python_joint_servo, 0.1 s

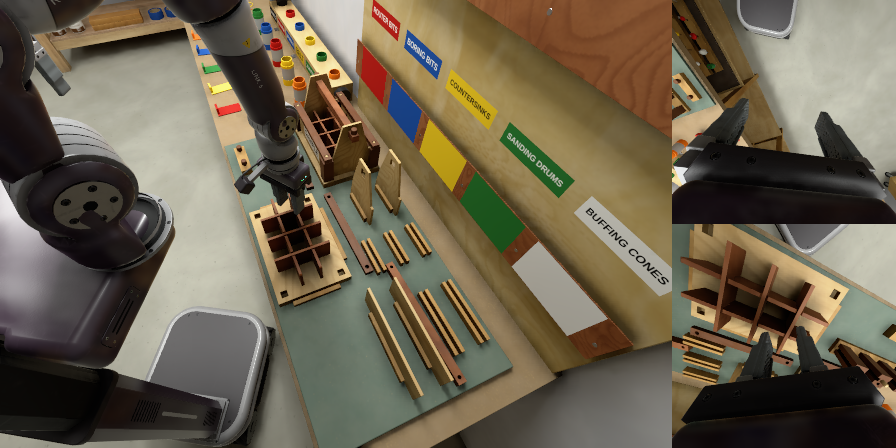R joints 38 4 64 98 -2 14 -11, 273 -357 127, -1 -1 -100, 42 91 -1, 35. L joints -3 11 8 121 0 39 3, 375 173 301, 0 0 -100, 0 100 0, 94. Torso joints 815. Base. Camera -134 -513 679, 55 7 -83, 13 -99 0
right.servo_j([0.661, 0.065, 1.116, 1.710, -0.035, 0.251, -0.189])
right.gripper.move(0.035)
left.servo_j([-0.049, 0.194, 0.147, 2.114, -0.002, 0.686, 0.050])
left.gripper.move(0.094)
torso.move(0.815)
base.move(0.000, 0.000, 0.000)

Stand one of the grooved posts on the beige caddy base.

right.servo_j([0.494, 0.146, 1.058, 1.612, 0.003, 0.324, -0.411])
right.gripper.move(0.041)
left.servo_j([-0.048, 0.194, 0.147, 2.114, 0.000, 0.687, 0.048])
